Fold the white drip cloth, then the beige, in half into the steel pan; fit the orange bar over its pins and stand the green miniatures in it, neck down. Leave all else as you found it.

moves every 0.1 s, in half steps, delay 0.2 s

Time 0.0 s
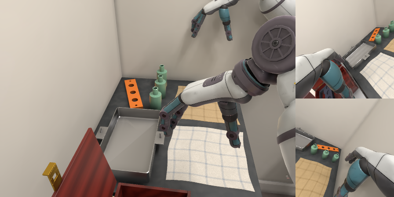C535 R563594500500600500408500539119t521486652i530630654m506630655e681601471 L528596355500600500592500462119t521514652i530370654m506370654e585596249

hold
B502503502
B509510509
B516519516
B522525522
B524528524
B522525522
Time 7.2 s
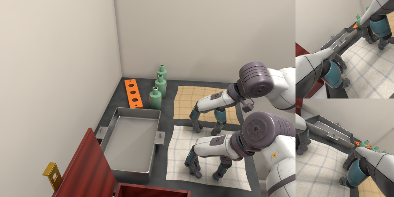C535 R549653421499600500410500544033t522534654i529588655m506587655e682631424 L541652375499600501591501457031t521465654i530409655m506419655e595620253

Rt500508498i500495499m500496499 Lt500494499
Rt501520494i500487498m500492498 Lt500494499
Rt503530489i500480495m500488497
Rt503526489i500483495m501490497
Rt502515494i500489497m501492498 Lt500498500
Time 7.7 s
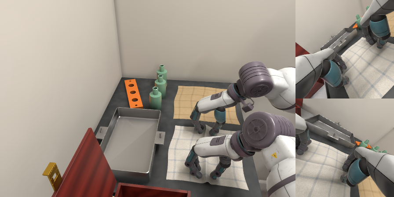C535 R549653421500600500410500544012t522548651i529579653m506583654e682631424 L541652375499600501591501457023t522458653i530409655m506419654e595620252

Ri500490497m500495499
Rt501513495i500489496 Lt500498500
Rt501514494i500487495m500497499 Lt500498500
Ri499486496m500496499 Lt500498500
Rt502514494 Lt500498500
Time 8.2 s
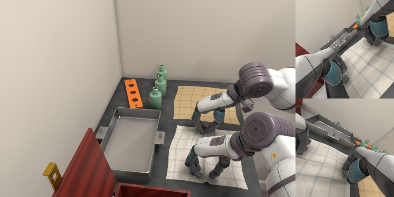C535 R549653421500600500410500544000t523559648i530575653m506573651e682631424 L541652375499600501591501458020t522455653i530409655m506420654e595620252

Lt499498500
Rt502516493i500485495m500496499 Lt499497500
hold
Lt500497500
Rt502517493m500496499 Lt500496500
Lt500496500
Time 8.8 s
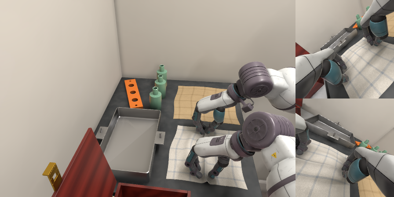C535 R549653421500600500410500544000t523558649i530574653m506571652e682631424 L541652375500600501591501458018t521452654i530409655m506420654e595620252

Ri499484494 Lt500495499
Rt502517492i499483494m501495498 Lt500493499
Lt500492498i500506499m500502500
Lt502481493i500513497m500506498
Rm500495498 Lt503471487i500519495m500509497
Lt503474488i500516496m500509497
Lt502481491
Rt503518492
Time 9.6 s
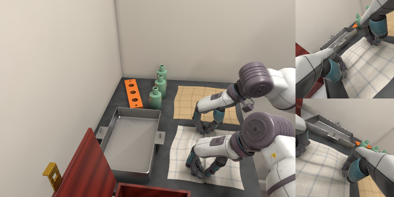C535 R549653421500600500410500544000t522559649i530574654m506571652e682631424 L541653374500600500591500458000t523437650i530418653m506424653e595620253

Li500513496
Lt502481490
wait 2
R501504502t502516492 L500500500t502483492i499512497
R501498502t502515493i500485494 L500496500t501484492m501505498
R500484500500498500500t502514494i500485495 L500482500500498500500t501485493i500511497
R500466500500494500500m500496499 L500464500500496500500
R500450500500492500500t501513494i499486495 L501450502500492500500t501486493i500510497
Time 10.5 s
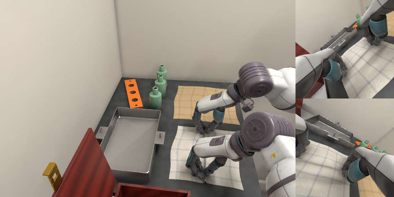C535 R549653421500600499410500544000t523559650i530574654m506571652e682631425 L541652374500600500591500458000t523437650i530419653m506425653e595620253

R500448500499490498500 L501448502499492498500
R500460500499492498500 L501460502499494498500t501486494
R498474501 L501474502
R499490498500498500500 L500490500498498501500t501487494i499509498
L500496500
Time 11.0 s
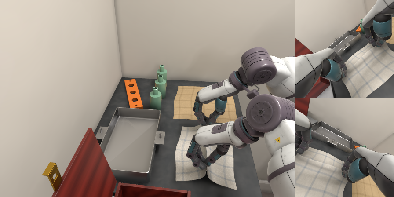C535 R549642421500600500408500538000t522559650i530574654m506570653e679629429 L541641375500600501593500463000t523437650i530419653m506425653e593620256

hold
R500500500 L500500500i500510497
R498496501 L498496501
R496480501500498500500 L498480501500498500500e486492504
R492458502500496500500 L496458501500496500500
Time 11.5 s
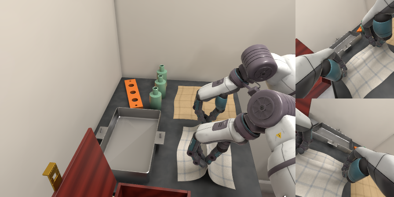C535 R549640421500600500407500537000t522559650i530574654m506570653e678629429 L541640375500600500593500463000t523436650i530419653m506425653e593620257

R486430504499494498500 L490430503500494500500
R483410505499492498500 L488412503499492498500
R477400506500492500500 L483398505499492498500
R469402508500492500500 L477402506498492499500e452470544
R453412510499492498500 L459410509500494500500e445464543
